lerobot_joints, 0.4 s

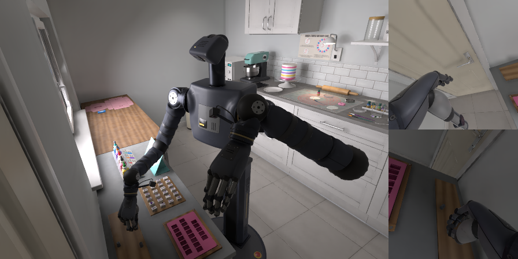R joints 13 23 -27 96 33 -61 -11, 513 -134 57, 0 0 -100, 80 60 0, 5, tips 15 36 124, 24 55 125, 6 57 125, -10 40 59, -21 40 54. L joints 71 71 -37 122 76 -97 42, 466 325 474, 0 0 -100, -100 0 0, 96, tips 15 12 123, 21 -106 124, 4 -106 125, -13 -107 122, -28 -104 102. Torso joints 802. Base. Camera 809 578 860, -64 -63 -44, -67 74 -7
{"right_j1.pos": 13.4, "right_j2.pos": 22.7, "right_j3.pos": -26.6, "right_j4.pos": 96.2, "right_j5.pos": 33.3, "right_j6.pos": -61.2, "right_j7.pos": -11.2, "right_grip.pos": 5, "right_thumb_x.pos": 14.9, "right_thumb_y.pos": 36.3, "right_thumb_z.pos": 124.0, "right_index_x.pos": 24.2, "right_index_y.pos": 55.3, "right_index_z.pos": 125.2, "right_middle_x.pos": 5.7, "right_middle_y.pos": 57.5, "right_middle_z.pos": 124.9, "right_ring_x.pos": -9.8, "right_ring_y.pos": 40.1, "right_ring_z.pos": 59.3, "right_little_x.pos": -21.0, "right_little_y.pos": 39.7, "right_little_z.pos": 53.9, "left_j1.pos": 70.6, "left_j2.pos": 70.8, "left_j3.pos": -36.8, "left_j4.pos": 122.1, "left_j5.pos": 75.6, "left_j6.pos": -97.0, "left_j7.pos": 42.4, "left_grip.pos": 100, "left_thumb_x.pos": 15.1, "left_thumb_y.pos": 12.0, "left_thumb_z.pos": 123.1, "left_index_x.pos": 21.1, "left_index_y.pos": -105.7, "left_index_z.pos": 124.2, "left_middle_x.pos": 4.0, "left_middle_y.pos": -106.2, "left_middle_z.pos": 125.3, "left_ring_x.pos": -12.5, "left_ring_y.pos": -106.9, "left_ring_z.pos": 121.5, "left_little_x.pos": -28.1, "left_little_y.pos": -104.4, "left_little_z.pos": 102.2, "t1.pos": 802.3, "forward.pos": 0.0, "left.pos": 0.0, "turn_left.pos": 0.0}

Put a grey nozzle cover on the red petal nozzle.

{"right_j1.pos": 2.6, "right_j2.pos": 30.3, "right_j3.pos": -16.0, "right_j4.pos": 109.8, "right_j5.pos": 31.0, "right_j6.pos": -64.6, "right_j7.pos": -1.1, "right_grip.pos": 0, "right_thumb_x.pos": 16.3, "right_thumb_y.pos": 46.6, "right_thumb_z.pos": 120.8, "right_index_x.pos": 22.8, "right_index_y.pos": 49.8, "right_index_z.pos": 123.2, "right_middle_x.pos": 5.5, "right_middle_y.pos": 52.9, "right_middle_z.pos": 122.9, "right_ring_x.pos": -9.9, "right_ring_y.pos": 40.7, "right_ring_z.pos": 57.5, "right_little_x.pos": -20.8, "right_little_y.pos": 39.7, "right_little_z.pos": 52.4, "left_j1.pos": 70.6, "left_j2.pos": 70.8, "left_j3.pos": -36.8, "left_j4.pos": 122.0, "left_j5.pos": 75.6, "left_j6.pos": -97.0, "left_j7.pos": 42.3, "left_grip.pos": 100, "left_thumb_x.pos": 15.1, "left_thumb_y.pos": 12.0, "left_thumb_z.pos": 123.1, "left_index_x.pos": 21.1, "left_index_y.pos": -105.7, "left_index_z.pos": 124.2, "left_middle_x.pos": 4.0, "left_middle_y.pos": -106.2, "left_middle_z.pos": 125.3, "left_ring_x.pos": -12.5, "left_ring_y.pos": -106.9, "left_ring_z.pos": 121.5, "left_little_x.pos": -28.1, "left_little_y.pos": -104.4, "left_little_z.pos": 102.2, "t1.pos": 802.1, "forward.pos": 0.1, "left.pos": 0.0, "turn_left.pos": 0.0}
